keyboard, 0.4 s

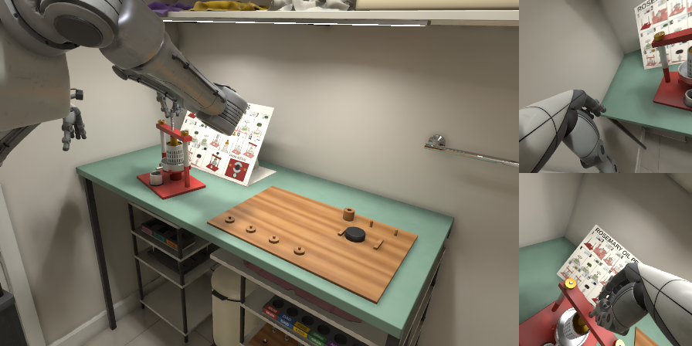R -289 264 1141, 0 100 0, 52 0 85, 19, tips 16 33 134, 25 69 135, 7 69 134, -11 46 60. L -570 338 1029, 0 100 0, 17 0 -99, 104, tips 9 10 133, 25 -112 135, 6 -113 135, -11 -113 131. Base. Camera 1370, 1 38 92, 100 -3 0

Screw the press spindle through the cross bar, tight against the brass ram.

R> r2 w1 q21 z2 thumb 0 -14 4 index 1 7 2 middle 0 7 2 L> a1
